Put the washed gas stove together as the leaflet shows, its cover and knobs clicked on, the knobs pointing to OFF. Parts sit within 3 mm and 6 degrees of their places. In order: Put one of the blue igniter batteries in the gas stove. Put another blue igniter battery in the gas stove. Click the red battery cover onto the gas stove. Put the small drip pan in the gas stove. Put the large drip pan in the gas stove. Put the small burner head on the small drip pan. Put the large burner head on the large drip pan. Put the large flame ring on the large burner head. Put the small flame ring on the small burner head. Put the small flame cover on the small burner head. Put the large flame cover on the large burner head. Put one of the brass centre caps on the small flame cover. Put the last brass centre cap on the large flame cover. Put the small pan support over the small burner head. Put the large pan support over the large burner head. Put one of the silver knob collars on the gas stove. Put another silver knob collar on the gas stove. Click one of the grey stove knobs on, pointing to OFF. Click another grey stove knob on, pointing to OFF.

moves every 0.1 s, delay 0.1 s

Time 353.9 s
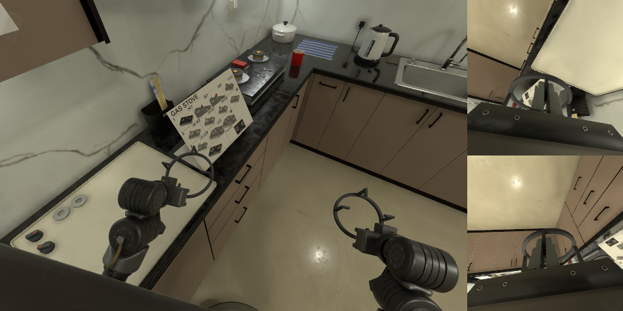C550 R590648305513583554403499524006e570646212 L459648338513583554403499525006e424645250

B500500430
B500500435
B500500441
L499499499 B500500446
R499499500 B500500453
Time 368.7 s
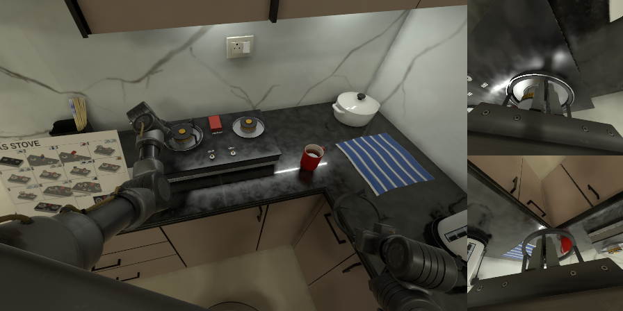C550 R590648305513583554403500524006e570646212 L435666408519594529416500554006e447618318

hold
hold
L500500500
hold
L500494500
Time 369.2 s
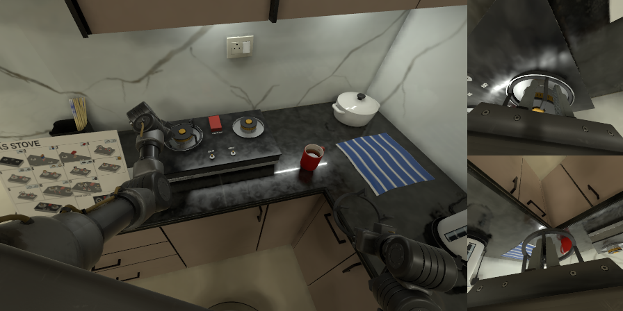C550 R590648305513583554403499524006e570646213 L435666408519594529416500554032e447618318

L500483500
L500470499
L501458498501499499500
L504458487502498498500
L511467468503497497500
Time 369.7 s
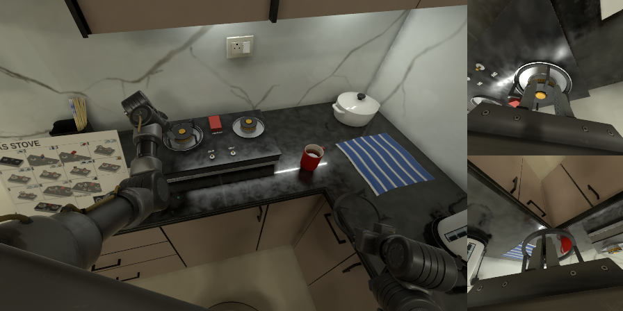C550 R590648305513583554403500524006e570646213 L435652407519593531415500553032e446618319

L517483452504496496500
L520495444504496496500
L520501442505495496500
L520503442507494496500e505533440
L520504443509493496500
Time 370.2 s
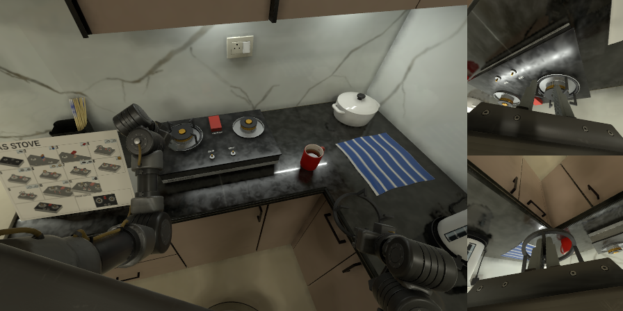C550 R590648305513583554403500524006e570646213 L445646380522588542411500545032e448636293

L520504442510493497500
L518503443508492497500
L518502444504491498500
L516503448501491499500
L513504455498493499500
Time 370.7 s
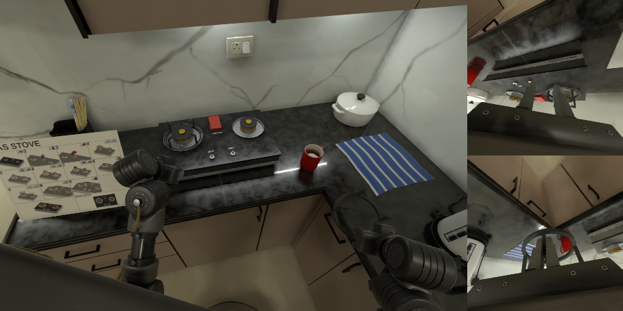C550 R590648305513583554403499524006e569646213 L455647351517582555405499531032e440646259

L510503463497494499500
L509502471498495500500
L507501480500497500500
L504501491
hold
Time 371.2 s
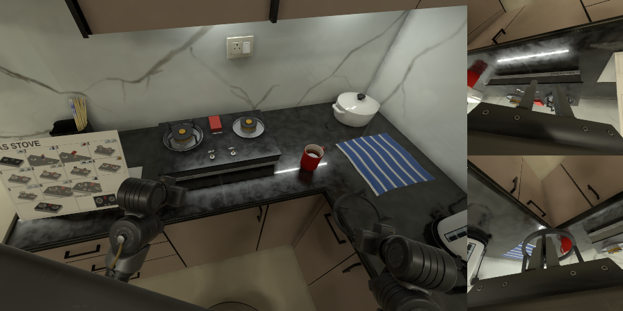C550 R590648305513583554403500524006e570646213 L459648338513583554403500524032e428646249

hold
hold
hold
hold
B500500506
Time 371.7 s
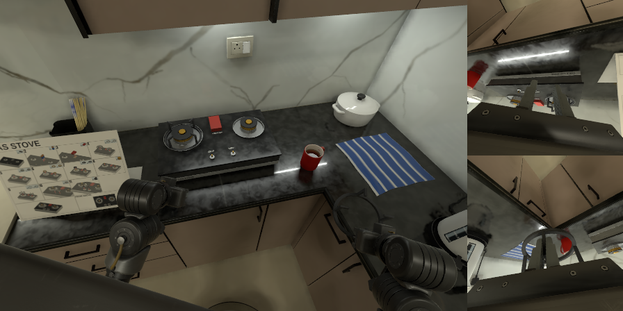C550 R590648305513583554403500524006e570646212 L459648338514583554403500524032e428646248

B500500515
B500500527
L498500500 B500500538
R498498501 B500500549
L498500499500499500500 B500500557
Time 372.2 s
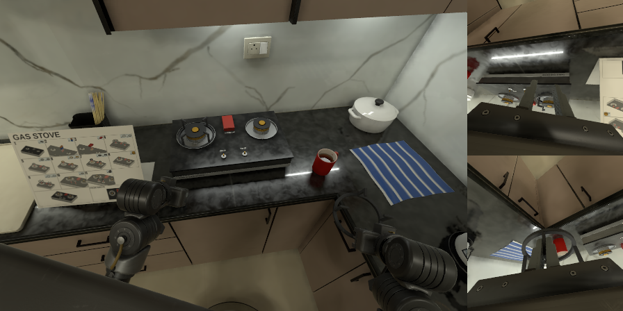C550 R590648305513583554403499524006e569646213 L459648338514583554403500524032e428646248

R499499500 B500500564
B500500571
B500500577
B500500581
R499498500 B500500582
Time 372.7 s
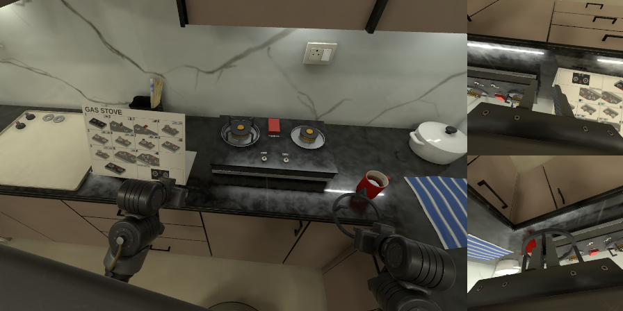C550 R590648305513583554403499524006e569646210 L458648338513583554403500524032e428646251

B500500582
B500500581
B500500578
B500500574
B500500568
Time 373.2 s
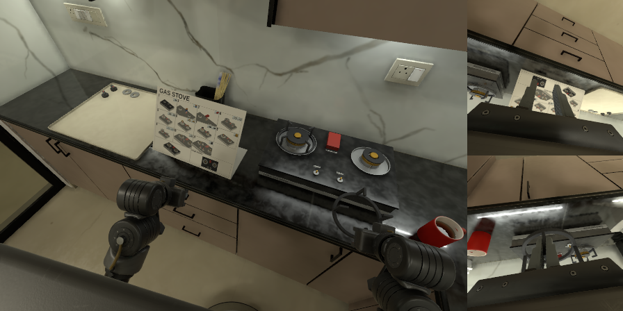C550 R590648305513583554403500524006e570646213 L458648338513583554403500524032e427646248

B500500562
B500500551
R501499499 B500500542
B500500532
L501499500 B500500522
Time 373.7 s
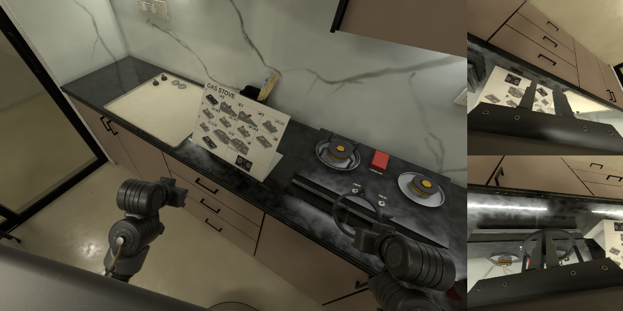C550 R590648305513583554403500524006e570646213 L458648338513583554403500524032e427646248

B500500510
R501499499 L501500500
hold
hold
hold
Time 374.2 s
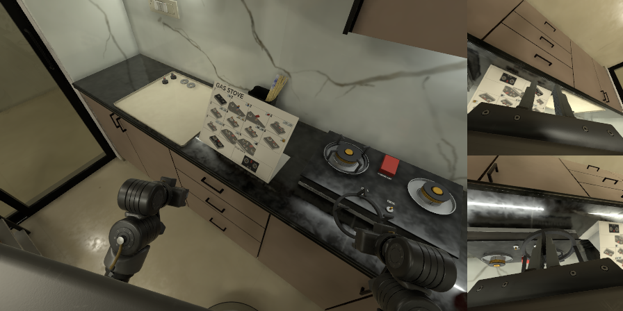C550 R590648305513583554403499524006e569646213 L459648338513583554403500524032e427646249

hold
R514499507500506501500
R530499516499513502500
R544499524498519503500
R552499528498522503500
R556499530498524503500
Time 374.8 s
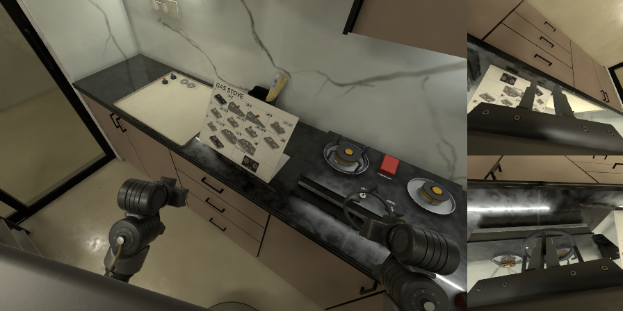C550 R603648312520585548410497543006e580645226 L459648338513583554403500524032e427646249

R556499530498525503500
R557498530497525504500
R556498530497525504500
R557498531498525503500
R556498530498525503500
